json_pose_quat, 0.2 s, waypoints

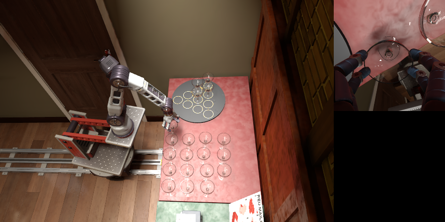R 673 86 108, 0 0 -100, -40 -92 0, 74, tips 19 -47 147, 18 43 147, -18 43 146, -18 -47 147. Base. Camera 1168 -876 1852, -27 50 -82, 95 28 -13
{"arm": {"position": [0.673, 0.086, 0.108], "rotation": [0.001, -0.979, 0.204, 0.000], "gripper": 0.074, "thumb": [0.019, -0.047, 0.147], "index": [0.018, 0.043, 0.147], "middle": [-0.018, 0.043, 0.146], "ring": [-0.018, -0.047, 0.147]}, "base": [0.000, 0.000, 0.000]}

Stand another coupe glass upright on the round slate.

{"arm": {"position": [0.673, 0.086, 0.111], "gripper": 0.058, "thumb": [0.019, -0.038, 0.147], "index": [0.018, 0.026, 0.145], "middle": [-0.018, 0.026, 0.145], "ring": [-0.018, -0.027, 0.145]}}
